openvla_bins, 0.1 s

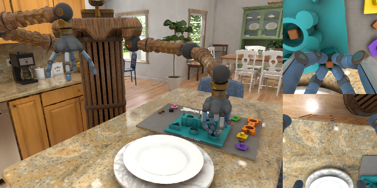R -348 -106 983, 2 95 31, 98 -8 18, 195, tips 0 -110 179, 109 0 179, 0 109 179, -109 0 179. L 357 178 955, 3 95 31, 100 -3 2, 19, tips 0 19 179, 19 0 179, 0 -20 179, -19 0 178. Base. Camera 543, -3 -95 -31

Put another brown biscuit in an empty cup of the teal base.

128 128 128 128 128 128 255 128 128 128 128 128 128 128 128 128 128 128 128 128 128 128 128 128 128 5 128 131 129 131 128 130 127 124 130 125 128 130 128 128 128
